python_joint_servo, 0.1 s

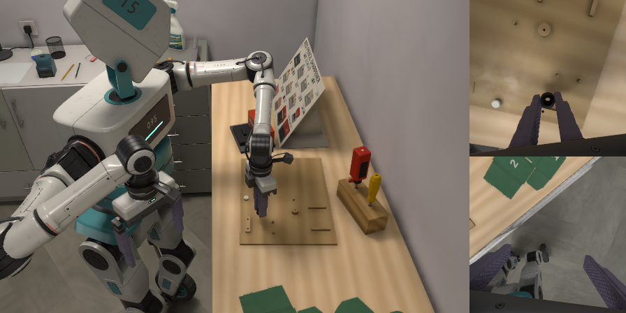R joints 125 69 -91 119 -63 111 -104, 330 -311 301, 0 0 -100, -36 -93 0, 128. L joints 98 25 -110 100 -85 73 117, 441 86 59, 1 0 -100, 69 -72 1, 24. Torso joints 394. Base. Camera 768 -835 1094, -31 70 -64, 92 39 -3
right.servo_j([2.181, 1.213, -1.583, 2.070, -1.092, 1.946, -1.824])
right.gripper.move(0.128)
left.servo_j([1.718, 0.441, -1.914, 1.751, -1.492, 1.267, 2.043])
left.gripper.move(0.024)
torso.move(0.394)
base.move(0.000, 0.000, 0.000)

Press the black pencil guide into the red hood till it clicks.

left.servo_j([1.764, 0.599, -1.928, 1.887, -1.493, 1.291, 2.120])
left.gripper.move(0.015)
